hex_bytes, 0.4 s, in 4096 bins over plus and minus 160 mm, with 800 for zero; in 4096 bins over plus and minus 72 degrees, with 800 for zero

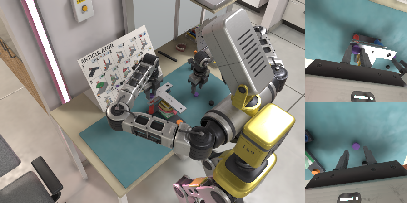R 228 1077 978, 1 100 0, 75 0 66, 44. L -13 983 857, 0 100 0, 75 0 66, 24. Base. Camera 1138, 0 77 64, 100 1 0

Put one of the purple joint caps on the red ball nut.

800801810800800800988800800800800800800AD6800800800
